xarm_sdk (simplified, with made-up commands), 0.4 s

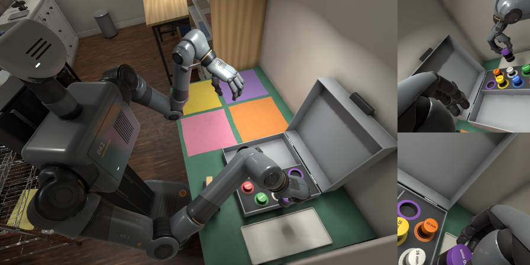R 671 -69 918, 0 -8 -100, 100 9 -1, 33, tips 17 22 124, 26 71 125, 6 71 124, -13 42 57. L 462 257 1059, 16 -7 -98, -89 41 -17, 48, tips 16 -15 123, 26 -79 125, 6 -80 125, -15 -79 121. Base. Camera 495 -309 1599, -18 57 -80, 98 13 -13
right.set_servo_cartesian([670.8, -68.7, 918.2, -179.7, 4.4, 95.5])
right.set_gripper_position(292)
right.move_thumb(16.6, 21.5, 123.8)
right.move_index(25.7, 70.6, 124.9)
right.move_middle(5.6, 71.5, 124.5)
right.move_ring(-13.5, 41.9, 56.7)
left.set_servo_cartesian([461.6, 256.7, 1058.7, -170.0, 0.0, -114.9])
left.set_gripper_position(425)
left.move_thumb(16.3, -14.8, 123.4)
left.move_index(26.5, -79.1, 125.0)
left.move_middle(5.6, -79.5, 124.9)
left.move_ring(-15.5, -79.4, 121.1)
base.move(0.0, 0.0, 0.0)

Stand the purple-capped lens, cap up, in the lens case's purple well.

right.set_servo_cartesian([705.2, -3.2, 918.7, -180.2, 3.9, 97.7])
right.set_gripper_position(160)
right.move_thumb(17.7, 34.2, 121.5)
right.move_index(24.8, 63.8, 123.7)
right.move_middle(5.6, 65.2, 123.0)
right.move_ring(-13.4, 42.0, 56.7)
left.set_servo_cartesian([461.5, 256.7, 1058.7, -170.0, 0.0, -114.9])
left.set_gripper_position(428)
left.move_thumb(16.3, -14.6, 123.4)
left.move_index(26.2, -78.6, 125.0)
left.move_middle(5.6, -78.9, 124.9)
left.move_ring(-15.3, -78.8, 121.1)
